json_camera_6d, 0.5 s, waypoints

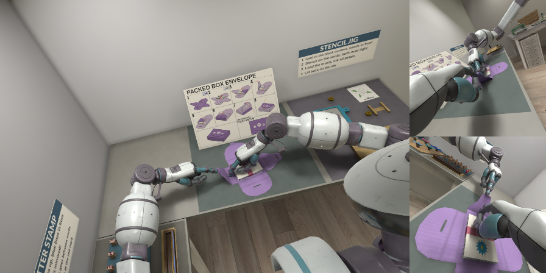R 188 144 1202, 8 71 69, -99 12 -1, 0, tips 45 96 117, 40 135 149, 7 50 80. L -25 197 1159, 53 50 68, -72 69 5, 0, tips 44 -96 117, 42 -147 145, 8 -50 81. Base. Camera 991, -20 -68 -71
{"right": {"position": [0.188, 0.144, 1.202], "rotation": [0.090, 0.689, -0.719, -0.992, 0.123, -0.007], "gripper": 0.000, "thumb": [0.045, 0.096, 0.117], "index": [0.040, 0.135, 0.149], "middle": [0.007, 0.050, 0.080]}, "left": {"position": [-0.025, 0.197, 1.159], "rotation": [0.449, 0.520, -0.727, -0.718, 0.694, 0.053], "gripper": 0.000, "thumb": [0.044, -0.096, 0.117], "index": [0.042, -0.147, 0.145], "middle": [0.008, -0.050, 0.081]}, "base": [0.000, 0.000, 0.000]}

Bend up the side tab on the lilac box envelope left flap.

{"right": {"position": [0.189, 0.147, 1.205], "rotation": [0.091, 0.691, -0.717, -0.990, 0.138, 0.007], "gripper": 0.000, "thumb": [0.045, 0.096, 0.117], "index": [0.041, 0.137, 0.150], "middle": [0.007, 0.050, 0.080]}, "left": {"position": [-0.013, 0.190, 1.158], "rotation": [0.445, 0.513, -0.734, -0.697, 0.713, 0.075], "gripper": 0.000, "thumb": [0.044, -0.096, 0.117], "index": [0.040, -0.137, 0.149], "middle": [0.008, -0.050, 0.080]}, "base": [0.000, 0.000, 0.000]}
